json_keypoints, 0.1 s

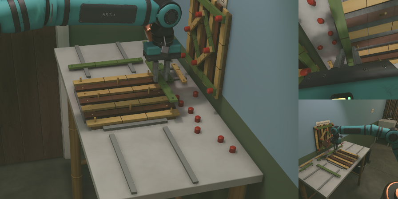R 936 -144 83, 0 -1 -100, -94 33 0, 23. Camera 56 -1249 853, 52 68 -52, 81 -58 4
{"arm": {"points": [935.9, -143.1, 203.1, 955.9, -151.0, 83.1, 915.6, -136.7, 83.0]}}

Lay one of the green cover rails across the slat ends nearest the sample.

{"arm": {"points": [942.0, -132.8, 202.5, 951.4, -136.3, 82.6, 932.6, -129.6, 82.5]}}
